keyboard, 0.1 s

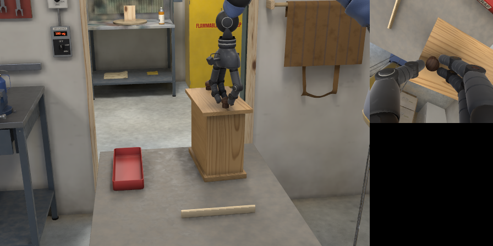R 140 487 1596, 1 100 -2, -56 2 83, 27, tips 0 -25 176, 15 25 179, -15 24 179. Base. Camera 797, 0 34 94, 100 1 0

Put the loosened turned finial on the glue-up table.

> e11 z2 index 0 1 0 middle 0 1 0
